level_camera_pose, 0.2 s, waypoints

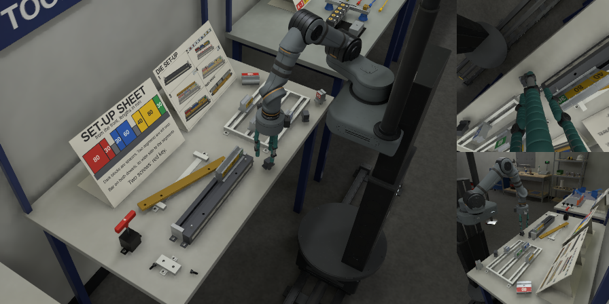R 149 1346 1248, 0 100 0, -47 0 -88, 53. Base. Camera 2295, 0 73 68, 100 0 0
R537837562500600500453500412053 B500500500

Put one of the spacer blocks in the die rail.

R542838564500600500463500407053
